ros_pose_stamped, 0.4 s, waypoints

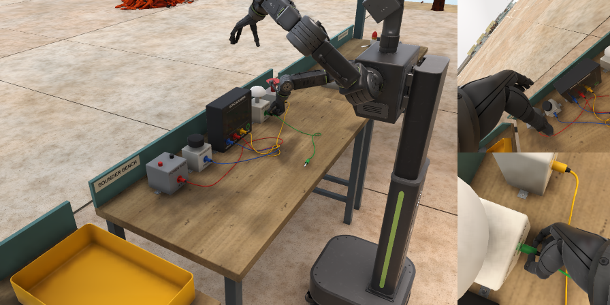R 639 -190 39, 43 59 -69, -6 -74 -67, 3, tips 15 28 90, 17 50 92, 5 37 55, -8 33 50, -18 33 45. L 528 212 535, 0 0 -100, -100 0 0, 81, tips 13 10 103, 18 -89 104, 3 -90 105, -11 -90 102, -24 -88 86. Base. Camera -290 1558 973, 49 -71 -50, -84 -55 -3
right_pose: {position: {x: 0.6386, y: -0.1900, z: 0.0388}, orientation: {x: -0.912, y: 0.105, z: -0.194, w: 0.345}}
right_gripper: {position: 0.0030}
right_thumb: {thumb_x: 0.0151, thumb_y: 0.0277, thumb_z: 0.0898}
right_index: {index_x: 0.0172, index_y: 0.0497, index_z: 0.0916}
right_middle: {middle_x: 0.0053, middle_y: 0.0368, middle_z: 0.0551}
right_ring: {ring_x: -0.0079, ring_y: 0.0333, ring_z: 0.0503}
right_little: {little_x: -0.0176, little_y: 0.0331, little_z: 0.0451}
left_pose: {position: {x: 0.5280, y: 0.2116, z: 0.5355}, orientation: {x: 0.707, y: -0.707, z: -0.001, w: 0.000}}
left_gripper: {position: 0.0806}
left_thumb: {thumb_x: 0.0127, thumb_y: 0.0103, thumb_z: 0.1033}
left_index: {index_x: 0.0177, index_y: -0.0890, index_z: 0.1043}
left_middle: {middle_x: 0.0033, middle_y: -0.0895, middle_z: 0.1052}
left_ring: {ring_x: -0.0105, ring_y: -0.0901, ring_z: 0.1021}
left_little: {little_x: -0.0237, little_y: -0.0879, little_z: 0.0857}
base: {forward: 0.0000, left: 0.0000, turn_left: 0.000}

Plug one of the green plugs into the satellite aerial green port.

right_pose: {position: {x: 0.6426, y: -0.1898, z: 0.0405}, orientation: {x: -0.912, y: 0.105, z: -0.195, w: 0.345}}
right_gripper: {position: 0.0000}
right_thumb: {thumb_x: 0.0187, thumb_y: 0.0523, thumb_z: 0.0734}
right_index: {index_x: 0.0208, index_y: 0.0270, index_z: 0.0744}
right_middle: {middle_x: 0.0053, middle_y: 0.0378, middle_z: 0.0527}
right_ring: {ring_x: -0.0079, ring_y: 0.0343, ring_z: 0.0480}
right_little: {little_x: -0.0177, little_y: 0.0344, little_z: 0.0435}
left_pose: {position: {x: 0.5280, y: 0.2119, z: 0.5354}, orientation: {x: 0.707, y: -0.707, z: -0.001, w: 0.001}}
base: {forward: 0.0001, left: 0.0000, turn_left: 0.000}
